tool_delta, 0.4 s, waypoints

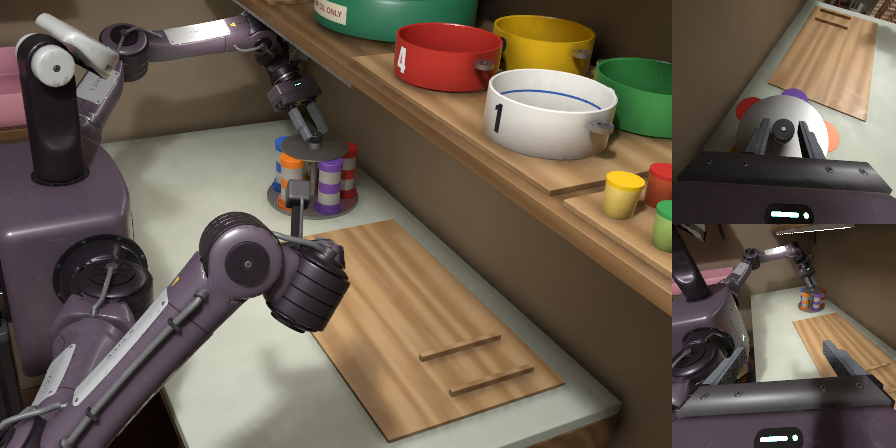R -50 500 798, -22 36 91, 97 0 23, 110. L -11 665 1559, 51 70 -50, -70 0 -71, 40. Base. Camera 827, 3 50 87, 100 -5 0

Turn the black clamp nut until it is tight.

R500500500 L499500501507500493506 B500500500
